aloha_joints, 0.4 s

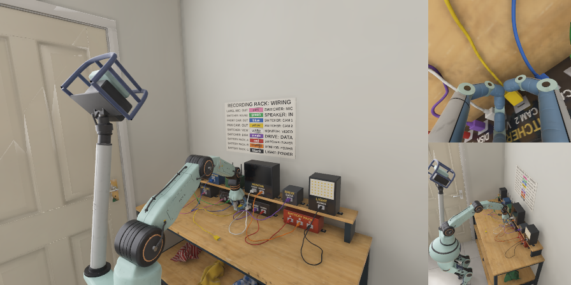R joints -12 49 59 -5 53 -3, 663 131 13, 19 0 -98, 94 30 18, 4, tips 0 1 132, 15 7 132, -11 6 132. Torso joints 233. Base. Camera -325 -626 628, 72 68 -15, 68 -73 -5
[-0.205, 0.848, 1.026, -0.095, 0.918, -0.052, 0.03, 0.000, 0.001, 0.132, 0.015, 0.007, 0.132, -0.011, 0.006, 0.132, 0.233, 0.000, 0.000, 0.000]

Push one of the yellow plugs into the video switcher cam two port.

[-0.210, 0.785, 1.150, -0.137, 0.769, -0.015, 0.00, 0.000, 0.006, 0.128, 0.007, 0.004, 0.127, -0.003, 0.002, 0.126, 0.233, 0.000, 0.000, 0.000]
